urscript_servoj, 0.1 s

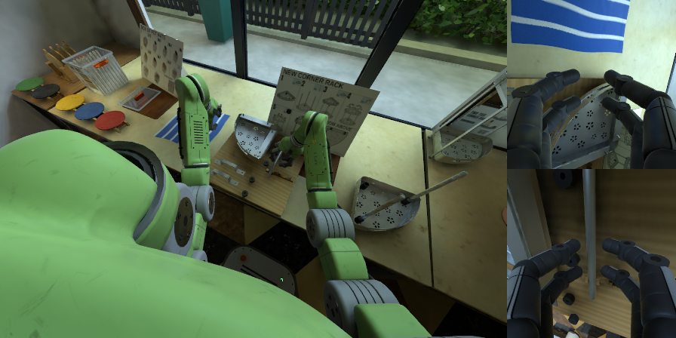R joints -27 19 41 51 153 126 -102, 539 127 54, -1 34 -94, 0 -94 -34, 23, tips 19 -20 147, 18 20 147, -18 19 147, -18 -19 146. L joints 29 -25 91 59 142 115 -59, 521 438 177, 47 25 -85, 86 7 50, 27, tips 18 21 147, 18 -21 147, -18 -21 147, -18 21 147. Torso joints 601. Base. Camera 95 33 673, 47 24 -85, 45 -89 0
servoj([-0.4793, 0.3323, 0.7187, 0.8876, 2.6787, 2.2053, -1.7836]) # right
rq_move(208) # right
set_thumb([0.019, -0.020, 0.147]) # right
set_index([0.018, 0.020, 0.147]) # right
set_middle([-0.018, 0.019, 0.147]) # right
set_ring([-0.018, -0.019, 0.146]) # right
servoj([0.5039, -0.4311, 1.5959, 1.0359, 2.4841, 2.0084, -1.0261]) # left
rq_move(201) # left
set_thumb([0.018, 0.021, 0.147]) # left
set_index([0.018, -0.021, 0.147]) # left
set_middle([-0.018, -0.021, 0.147]) # left
set_ring([-0.018, 0.021, 0.147]) # left
set_torso([0.601])
set_base([0.000, 0.000, 0.0000])

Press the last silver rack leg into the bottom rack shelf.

servoj([-0.4875, 0.3385, 0.6812, 0.8881, 2.7098, 2.1487, -1.7521]) # right
rq_move(224) # right
set_thumb([0.019, -0.015, 0.147]) # right
set_index([0.018, 0.015, 0.147]) # right
set_middle([-0.018, 0.014, 0.147]) # right
set_ring([-0.018, -0.015, 0.146]) # right
set_base([0.000, 0.000, 0.0001])
